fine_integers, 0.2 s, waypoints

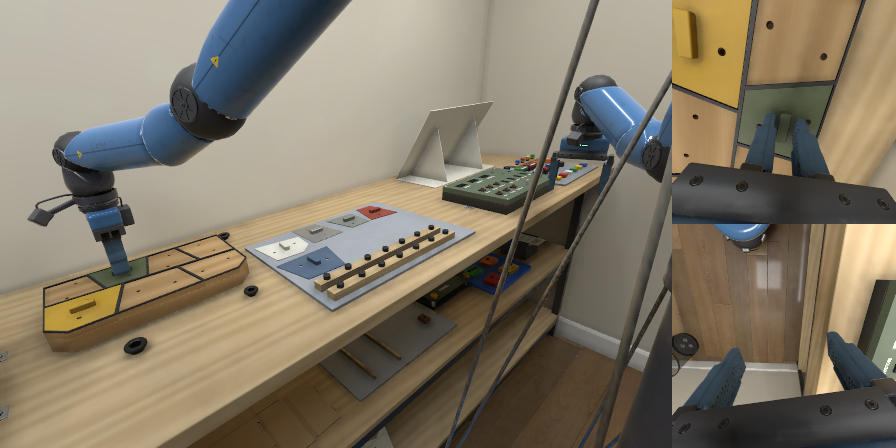R 456 -353 88, 0 0 -100, 74 67 0, 94. L 403 718 60, 0 0 -100, 87 49 0, 22. Base. Camera -266 372 364, 92 -13 -38, -17 -98 -6
45633,-35278,8843,-12734,-28701,-32,9400,40311,71837,6008,15842,27116,19,2215,0,0,0

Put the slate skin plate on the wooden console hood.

45617,-35285,8844,-12734,-28702,-36,9400,40260,71097,7182,15428,27356,7,3015,-2,1,3
